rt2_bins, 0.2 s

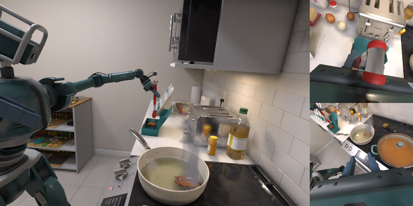R 404 -317 370, 49 62 -62, 79 -61 1, 36. L 567 570 248, 70 4 -71, 6 -100 0, 35. Base. Camera 639 -554 470, -8 97 -24, 99 10 6

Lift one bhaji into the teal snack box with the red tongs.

0 128 128 128 128 128 128 171 128 128 128 128 128 128 177 128 128 128
